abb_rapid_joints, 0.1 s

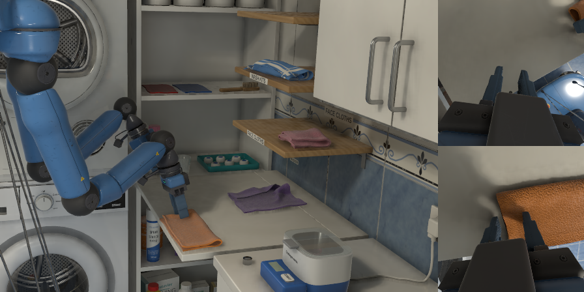R joints -30 15 99 -13 -105 24, 508 -23 23, 24 -11 -96, 2 -99 12, 40. L joints 5 1 128 15 -102 -43, 494 195 104, 46 -21 -87, -67 -73 -18, 30. Torso joints 681. Base. Camera -9 -1657 677, 35 90 -25, 94 -35 3
T_ROB_R: MoveAbsJ [-30.4,14.6,99.3,-13.2,-104.5,24.1], vmax, fine, tool0;
T_ROB_R: g_MoveTo 40.0;
T_ROB_L: MoveAbsJ [4.8,1.4,128.3,14.6,-102.5,-43.2], vmax, fine, tool0;
T_ROB_L: g_MoveTo 29.6;
Set_torso [680.7];
Set_base [0.0,0.0,0.0];

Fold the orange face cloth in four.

T_ROB_R: MoveAbsJ [-30.4,14.3,98.8,-13.2,-103.8,24.3], vmax, fine, tool0;
Set_base [-0.2,-0.1,0.0];
